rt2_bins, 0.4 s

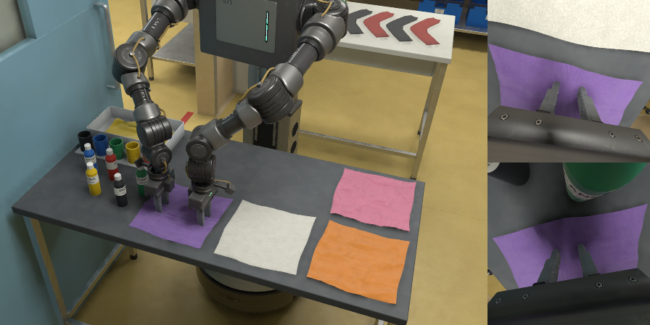R 546 -78 13, 0 0 -100, -100 -9 0, 33. L 533 74 13, 0 0 -100, 100 9 0, 33. Base. Camera 1536 729 1142, -71 -37 -61, -47 88 1

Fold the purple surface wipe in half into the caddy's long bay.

0 128 128 128 128 128 128 188 128 128 128 128 128 128 189 128 128 128
